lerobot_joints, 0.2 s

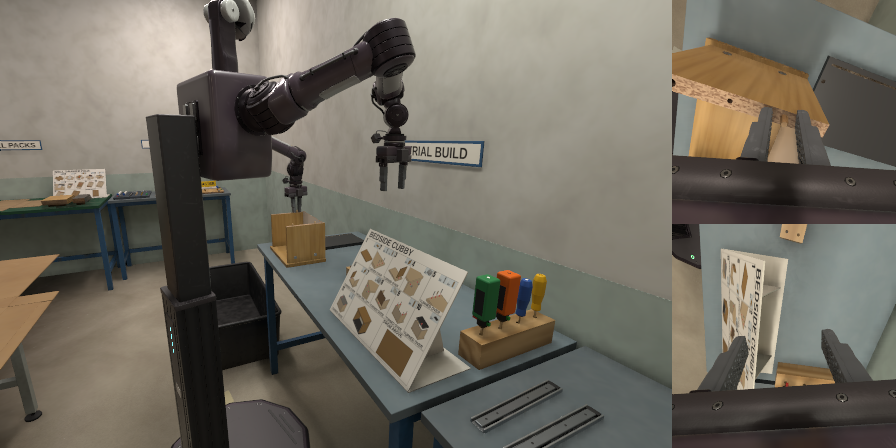R joints 131 56 -129 112 -79 19 50, 446 -289 412, 0 0 -100, 100 0 0, 70. L joints 81 40 -113 36 -66 19 2, 578 476 197, 0 0 -100, 100 0 0, 22. Torso joints 927. Base. Camera -357 -1001 556, 61 75 -24, 78 -63 0
{"right_j1.pos": 131.3, "right_j2.pos": 56.0, "right_j3.pos": -128.8, "right_j4.pos": 111.7, "right_j5.pos": -79.1, "right_j6.pos": 19.1, "right_j7.pos": 50.2, "right_grip.pos": 64, "left_j1.pos": 80.9, "left_j2.pos": 39.7, "left_j3.pos": -113.2, "left_j4.pos": 35.8, "left_j5.pos": -65.8, "left_j6.pos": 18.5, "left_j7.pos": 1.8, "left_grip.pos": 20, "t1.pos": 926.8, "forward.pos": 0.0, "left.pos": 0.0, "turn_left.pos": 0.0}

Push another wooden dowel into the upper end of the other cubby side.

{"right_j1.pos": 131.3, "right_j2.pos": 56.0, "right_j3.pos": -128.8, "right_j4.pos": 111.7, "right_j5.pos": -79.0, "right_j6.pos": 19.1, "right_j7.pos": 50.2, "right_grip.pos": 64, "left_j1.pos": 81.7, "left_j2.pos": 40.3, "left_j3.pos": -113.1, "left_j4.pos": 36.6, "left_j5.pos": -66.5, "left_j6.pos": 18.2, "left_j7.pos": 1.7, "left_grip.pos": 20, "t1.pos": 926.9, "forward.pos": 0.0, "left.pos": 0.0, "turn_left.pos": 0.0}
